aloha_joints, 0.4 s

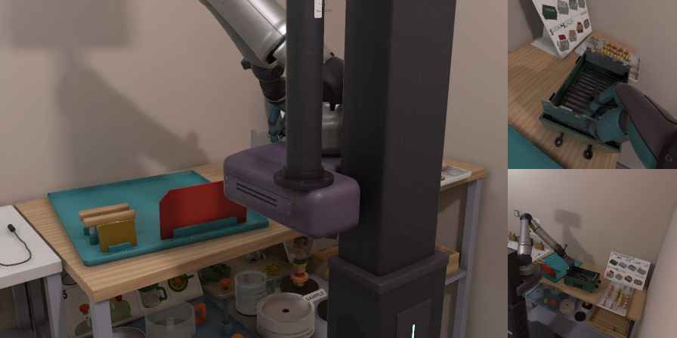R joints -35 46 -64 127 89 12 -2, 446 -193 187, 33 8 -94, 7 -100 -6, 0, tips 15 37 124, 23 52 125, 6 52 125, -10 43 56, -22 42 51. Torso joints 758. Base. Camera -650 665 520, 78 -56 -29, -59 -81 -1
[-0.618, 0.796, -1.124, 2.220, 1.547, 0.208, -0.040, 0.00, 0.015, 0.037, 0.124, 0.023, 0.052, 0.125, 0.006, 0.052, 0.125, -0.010, 0.043, 0.056, -0.022, 0.042, 0.051, 0.758, 0.000, 0.000, 0.000]

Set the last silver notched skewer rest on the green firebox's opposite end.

[-0.643, 0.812, -1.133, 2.230, 1.604, 0.188, -0.066, 0.00, 0.017, 0.047, 0.120, 0.022, 0.046, 0.123, 0.006, 0.047, 0.122, -0.010, 0.042, 0.056, -0.022, 0.042, 0.051, 0.758, 0.000, 0.000, 0.000]
